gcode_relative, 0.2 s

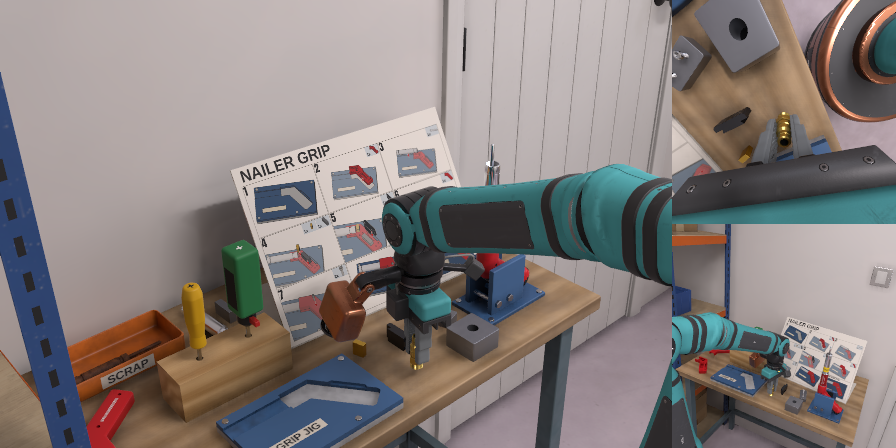R 273 352 805, 0 0 -100, -59 -81 0, 18. Base. Camera -683 -73 1615, 75 44 -49, 48 -87 -4

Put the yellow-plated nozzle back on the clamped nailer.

G91 G1 X3.6 Y0.4 Z40.7 A0.0 B0.0 C0.0 S0.0
